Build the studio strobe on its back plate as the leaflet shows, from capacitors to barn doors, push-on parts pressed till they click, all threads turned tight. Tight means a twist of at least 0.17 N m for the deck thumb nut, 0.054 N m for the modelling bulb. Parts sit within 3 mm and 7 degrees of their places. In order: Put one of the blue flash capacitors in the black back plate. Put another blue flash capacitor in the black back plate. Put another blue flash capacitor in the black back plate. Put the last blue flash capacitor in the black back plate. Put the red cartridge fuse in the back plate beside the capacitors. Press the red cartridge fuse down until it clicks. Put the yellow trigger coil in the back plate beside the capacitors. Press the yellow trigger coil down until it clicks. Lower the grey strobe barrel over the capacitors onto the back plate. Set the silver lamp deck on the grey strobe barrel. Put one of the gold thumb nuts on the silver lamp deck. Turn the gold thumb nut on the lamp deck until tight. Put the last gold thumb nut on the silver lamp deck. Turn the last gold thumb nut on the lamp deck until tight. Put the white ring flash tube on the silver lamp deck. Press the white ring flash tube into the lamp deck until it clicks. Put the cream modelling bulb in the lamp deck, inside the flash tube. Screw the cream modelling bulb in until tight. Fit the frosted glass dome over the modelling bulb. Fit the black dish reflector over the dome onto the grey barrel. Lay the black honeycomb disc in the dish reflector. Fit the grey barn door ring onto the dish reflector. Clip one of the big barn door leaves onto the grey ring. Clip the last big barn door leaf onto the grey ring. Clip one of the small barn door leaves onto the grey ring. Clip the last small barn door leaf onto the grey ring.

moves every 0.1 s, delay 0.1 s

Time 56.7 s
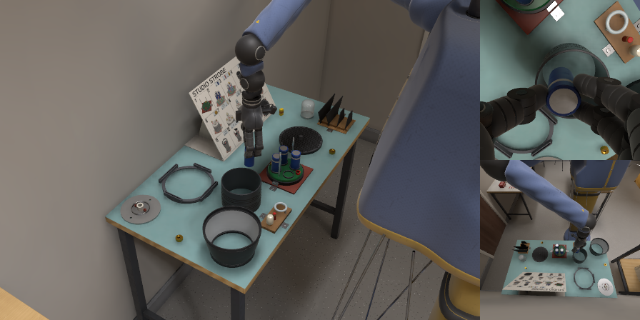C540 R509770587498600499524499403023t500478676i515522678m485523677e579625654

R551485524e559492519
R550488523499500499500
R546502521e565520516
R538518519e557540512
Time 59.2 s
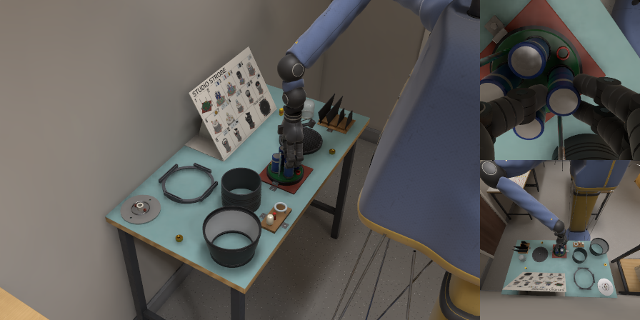C540 R546798606500600497524497403023t500478675i515522678m485523677e614649665

R500507498
R501506499
hold
Rt500528487m500475490
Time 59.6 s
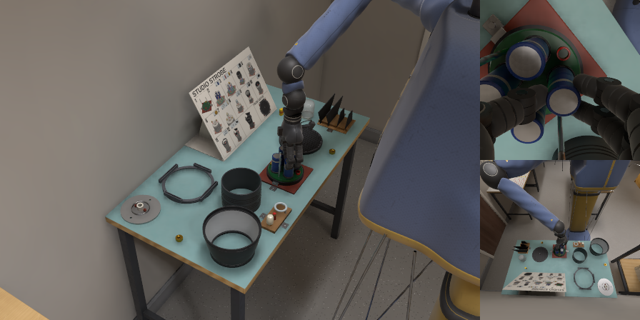C540 R545799606500600497524497403023t500478675i515522678m485523677e614650665

hold
Rt500522491i500481493m500481493
R501501499t500508497i500493498m500493498
R501498499t500499500i500501500m500501500
R501497499t500498500i500502500m500502500
R501494498t500498500i500502500m500502500
R501484497
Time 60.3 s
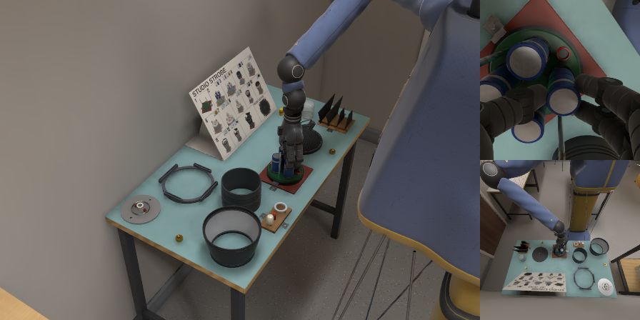C540 R545799606500600497524497403027t500476676i515524678m485526678e614649665

R502473494500499501500
R507470480500494501500m500499500e505486502
R513474464500490502500t500499500i500502500e500489501
R515486453500486503500t500498500m500500501e494500499
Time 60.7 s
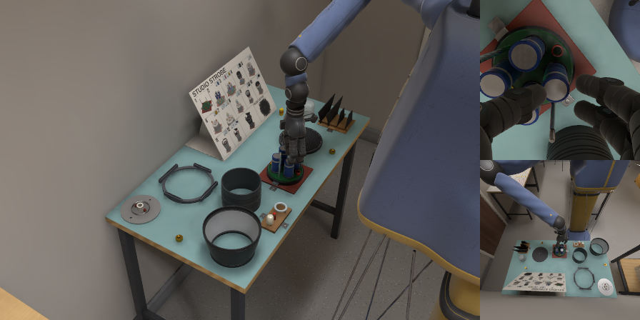C540 R546791604499600497526497403029t500474676i515525678m485526678e617645666

R515498446500483503500t500497501m500501500e486512497
R503508445499481504500m500501500e473519492
R489515447499481504500e463523490
R476520453498482504500e459524486
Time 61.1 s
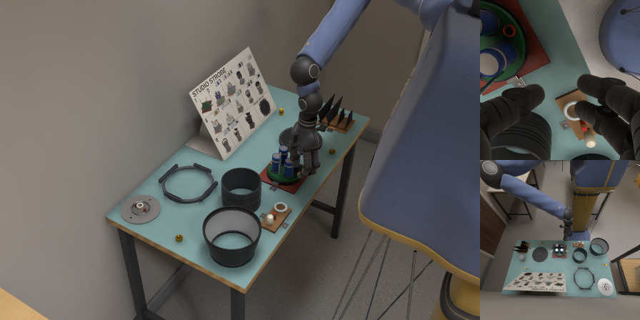C540 R552787583495600496548499412032t500472676i515527678m485526678e608648664

R467522460498483504500e460522485
R467521468498485503500e467520486
R470519475498488503500e475518487
R477513483498492502500
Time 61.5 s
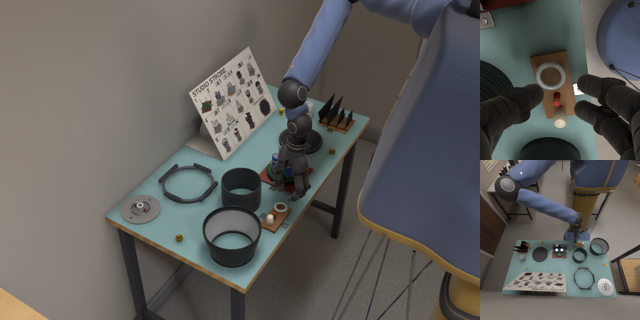C540 R541797564491599492570501428033t500472677i515527678m485527678e587658656

R484508488499495502500
R492504494
R498500498500499501500
hold
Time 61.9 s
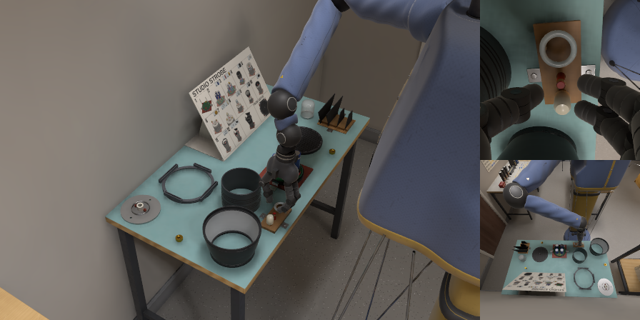C540 R532803557490599490577501437033t500472677i515527678m485527678e581663652

hold
Rt500504500i500514500m500496500
Ri500519501
Rt500504500i500519501
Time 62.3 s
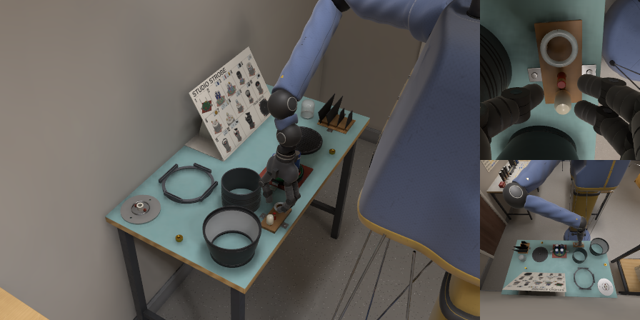C540 R531803557490599489578501437033t500472677i515529678m485526678e581663652

Ri500519500
Ri500514499
hold
hold
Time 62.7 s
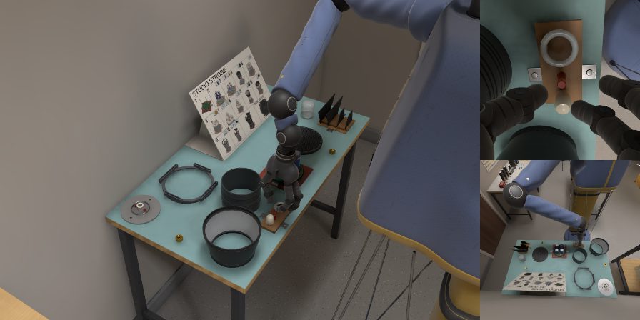C540 R531803557489599489578501437039t500476676i515552679m485523678e581663652

hold
hold
R501511498
R502523498
